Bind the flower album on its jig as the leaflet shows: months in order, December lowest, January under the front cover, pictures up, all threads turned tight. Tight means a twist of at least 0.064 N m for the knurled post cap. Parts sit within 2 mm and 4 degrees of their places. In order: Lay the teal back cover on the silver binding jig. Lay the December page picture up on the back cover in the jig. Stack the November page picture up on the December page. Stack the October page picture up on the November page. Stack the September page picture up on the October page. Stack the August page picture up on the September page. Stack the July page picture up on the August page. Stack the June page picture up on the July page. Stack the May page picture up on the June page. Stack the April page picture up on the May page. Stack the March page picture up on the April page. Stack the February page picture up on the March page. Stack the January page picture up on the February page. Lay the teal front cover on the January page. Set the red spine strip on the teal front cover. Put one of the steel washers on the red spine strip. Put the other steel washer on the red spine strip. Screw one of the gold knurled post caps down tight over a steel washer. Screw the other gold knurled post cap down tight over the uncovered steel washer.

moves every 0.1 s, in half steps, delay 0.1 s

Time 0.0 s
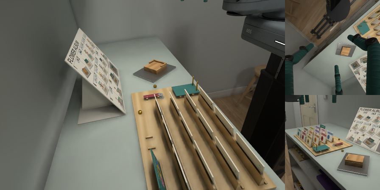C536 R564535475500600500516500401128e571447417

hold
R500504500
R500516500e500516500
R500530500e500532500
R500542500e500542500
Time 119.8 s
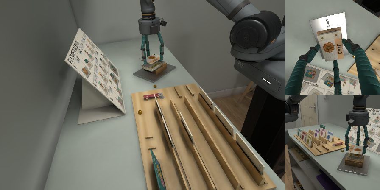C536 R505598464500600500597500477087e541503421

R500522500
R500508500
hold
hold
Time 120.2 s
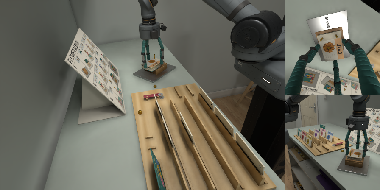C536 R505603464500600500597500477087e540505422

R500500500500500500511
hold
hold
hold
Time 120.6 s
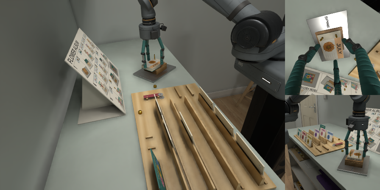C536 R505603464500600500597500477094e540505422

hold
hold
R500478500
R501454496500502500496
R511442474502512500500
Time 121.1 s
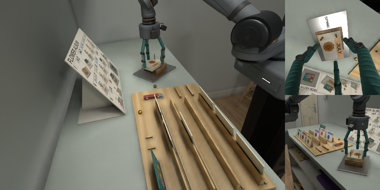C536 R505601464500600500597500477098e541505422

R523444444502524498489
R535462413504536497500
R542486391505544495488
R547498383507548493500
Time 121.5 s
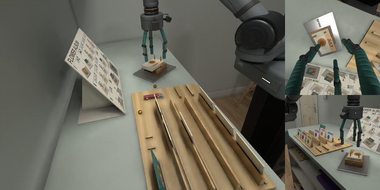C536 R509590453501600502592500461086e547496410

R546498381507550493489
R546498381505550493500
R549498382505550493489e544484423
R547498383505550493500
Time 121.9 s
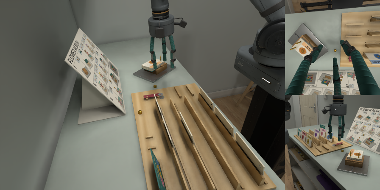C536 R520589424506600507568501427071e560488386

R546498381505550493488
R546498381505548493500
R547498383505548493488
R547498383505550495500
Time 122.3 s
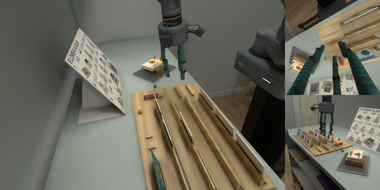C536 R528589401512599508541502409057e567485375

R545498383505550495489
R545498383505550493500
R547498383505550493489
R545498383505548495500
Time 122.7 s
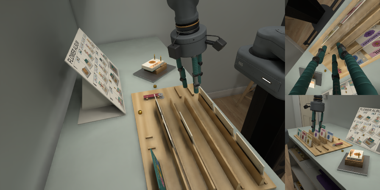C536 R538588376518598508505507400042e575483363

R543498387503546496492e529510458
R538500406503540496500
R531504427502532498500
R517514459500518500500
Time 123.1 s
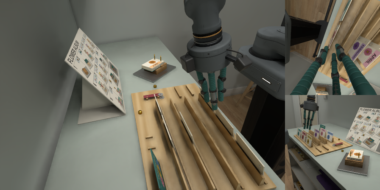C536 R548588352524597505472512405031e580484354

R508520487
R504514499498502498500
hold
R500500502500500500500
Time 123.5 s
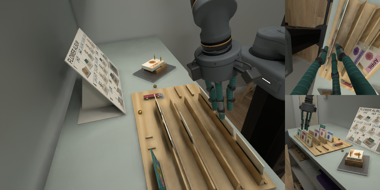C536 R550591346525597504464513408031e581485352

hold
R500500500
hold
hold
R502516500498500500497
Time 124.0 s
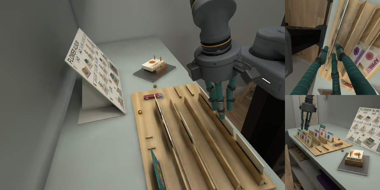C536 R550591347525597504464513408031e581485352

R504530499496500501489
R508534499
R510526501498500502500
R508514501
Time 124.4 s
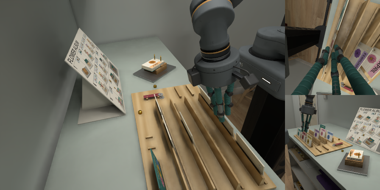C536 R551597346525597502464511407020e579487352

R502504500
hold
R498500500500500500480
R500500500
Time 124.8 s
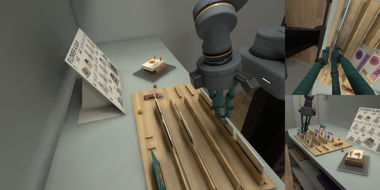C536 R552598346524597502464510407020e579487352

hold
hold
hold
hold
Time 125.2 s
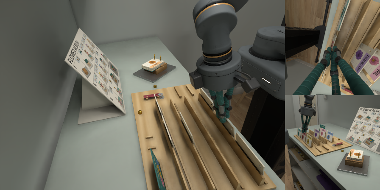C536 R552598346524597501464510407008e579487352

hold
hold
hold
hold
R500480500
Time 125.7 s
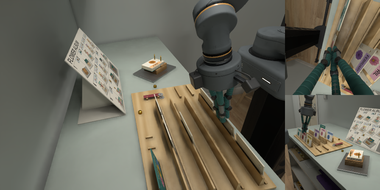C536 R552598346524597502464510407007e579487352

R500454500
R502426500
R501412506500504498500
R495422535497524492500
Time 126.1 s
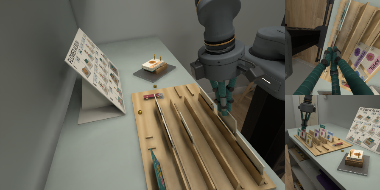C536 R552589346523597501464510407007e584483353

R489448568492546485500
R481478595487562480500
R476498610487570478500
R477508614487574478500
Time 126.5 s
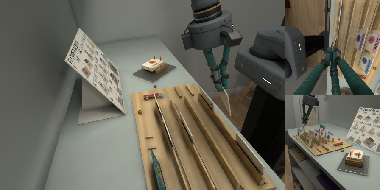C536 R549577363530594485434509426007e577481366

R479510612487574480500e432526598
R479508612487574480500e442532607
R477508614487574480500
R475508614487574482500
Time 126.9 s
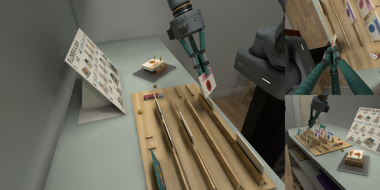C536 R545578387528586457406517471007e564487390

R475514612487572482500
R479532600490564483500
R483554581492552487500
R488570546497530492500
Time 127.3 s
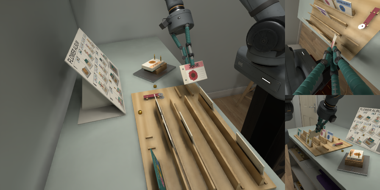C536 R540584411513577438406530518007e558497415

R494576515502510498500
R498562498
R499540496502500502510e500524502
R500520498502500502507
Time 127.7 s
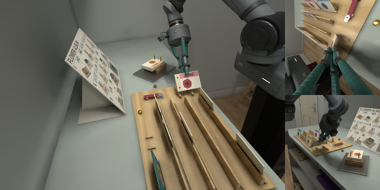C536 R539597414509576436409533526007e556504421

hold
R500500500
R500502502500500500507
R498510514
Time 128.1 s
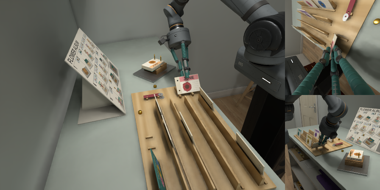C536 R539600414508577436409532526014e556505421

R496520527500500500513
R496532529
R496536527500500500506
R494530529
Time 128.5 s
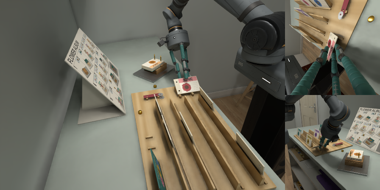C536 R539604419509576436409532526027e554509425

R494518533502500500514
R497490525
R500466514504502501521
R502464500512508500500
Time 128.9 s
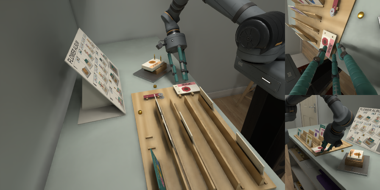C536 R538606425509577436409533526047e553511430

R503476490520514497516
R505492477530520496500
R508500471538528495519
R510502468542530496500
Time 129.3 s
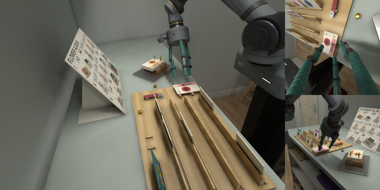C536 R538602423504585447413529540067e558503419

R510502470544530496518
R510502470544530494500e541446404
R510502472541530492517e531450413
R507504475538526495500e526464424
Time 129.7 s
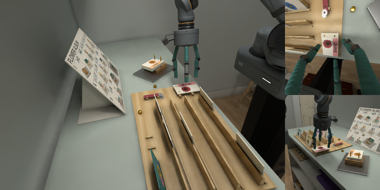C536 R540602416499597477426515566090e569491398

R507506479534522495500
R504512487520514497500
R499516496
R498514500
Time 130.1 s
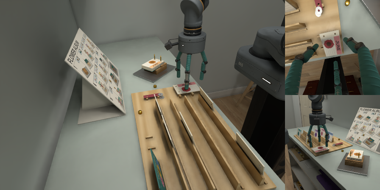C536 R542604412499600500439500579100e573486385

hold
hold
hold
R500500502
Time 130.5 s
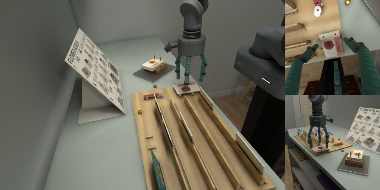C536 R542606411500600500439500579100e572487386

hold
hold
hold
R500516500502500500500
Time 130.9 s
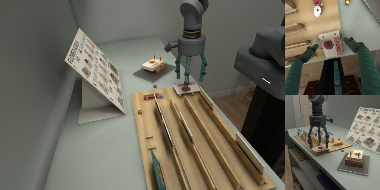C536 R542606412500600500439500579100e573487386

R500530498502502500495
R498530498
R496522499
R496512501
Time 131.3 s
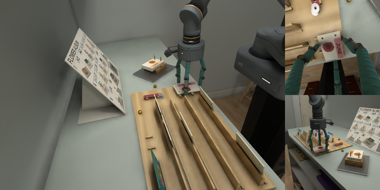C536 R541611411500600501439500579095e570489387

hold
hold
R500500500500500500481
hold
hold
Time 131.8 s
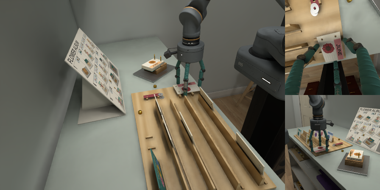C536 R541612411500600501439500580095e569490388

hold
hold
hold
hold
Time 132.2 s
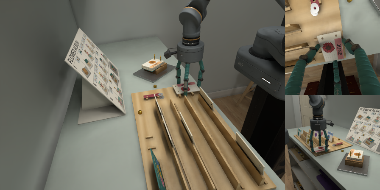C536 R541612411500600500439500579088e569490388

hold
R500482500
R500462500
R502438498
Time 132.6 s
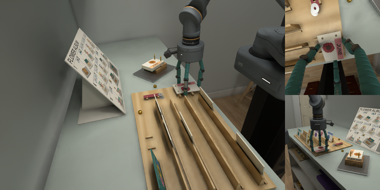C536 R541609412500600501439499579087e571488386

R500422498
R500416500
R500420500
R500438500
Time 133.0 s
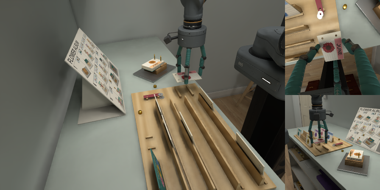C536 R541595411500600501439499579087e577482381

R500458500
R500478500
R500494500
hold
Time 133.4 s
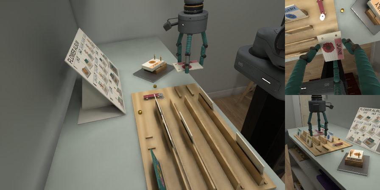C536 R541584411500600501439500580087e580479378

hold
R493500509500478500500
R485500520500456500500
R478500531500438500500
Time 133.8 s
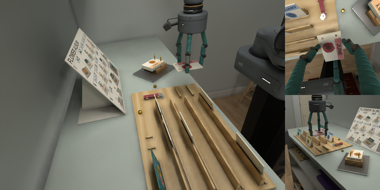C536 R541585412500600501434500575087e579480378

R475500538500426500500
R473500540500418500500
R471500540500418502500e476518530
R471500540500418502500e479518527
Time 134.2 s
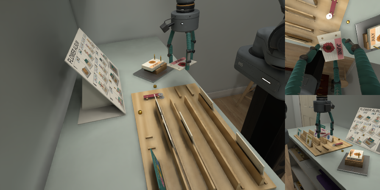C536 R535585420500600500405500531087e573482383

R475498540500416500500
R473500540500416500500
R471500540500418502500
R473500540500418502500
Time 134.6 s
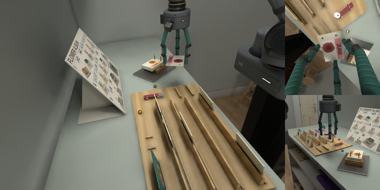C536 R529585430500600500408500461087e566486391

R473500538500416500500
R471500538502416500500
R471500540502416500500
R473500540500418502500
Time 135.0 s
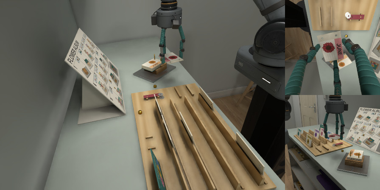C536 R523585437500600500442500418087e561488396

R473500542500418502500
R473500540500416500500
R473500538500416500500e476522531
R473500540500418500500e476520530
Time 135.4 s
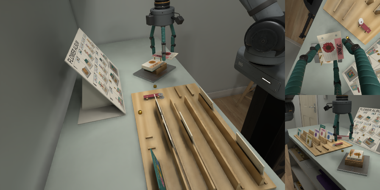C536 R518584446500600500502500400087e555490404

R473500540502418502500
R471500540500416502500
R471500540500416500500
R473500540500418500500
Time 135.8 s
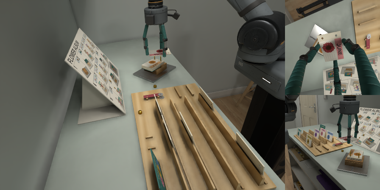C536 R512585455500600500561500420087e549494411

R475504538500420502500
R478522531500436502500
R485542522502458502500
R493544511502478502500
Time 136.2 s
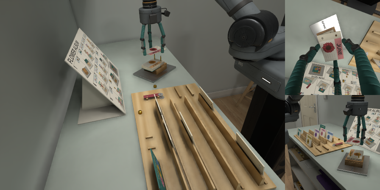C536 R506588463500600499595499469087e543498420

R498534502
R500518500
hold
R500500500500500500500
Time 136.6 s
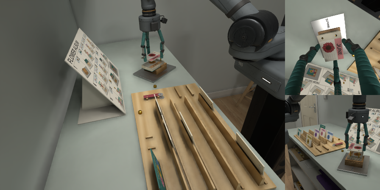C536 R505594464500600500597500475087e542500421

hold
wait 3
R498504498500498500500
R498510498500496498500
R498518498
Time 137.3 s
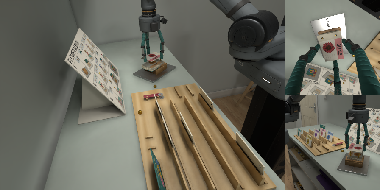C536 R505595464500600500597500476087e542500421

R498524500
R500530500
R500530500
R500520500500502502500e500518500
